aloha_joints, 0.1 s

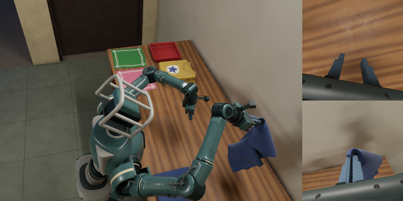R joints 139 36 -95 79 -98 77 45, 577 -206 501, 87 -1 -49, -1 -100 0, 3. L joints 98 39 -79 102 -90 100 32, 481 160 163, 18 1 -98, -49 -87 -9, 38. Torso joints 255. Base. Camera -85 -836 1384, 21 67 -71, 97 -26 5
[1.711, 0.688, -1.375, 1.773, -1.570, 1.749, 0.561, 0.35, 2.424, 0.627, -1.661, 1.382, -1.703, 1.340, 0.787, 0.03, 0.255, 0.000, 0.000, 0.000]

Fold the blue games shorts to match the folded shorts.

[1.711, 0.688, -1.375, 1.773, -1.570, 1.749, 0.562, 0.35, 2.432, 0.622, -1.656, 1.378, -1.712, 1.336, 0.790, 0.05, 0.255, 0.000, 0.000, 0.000]
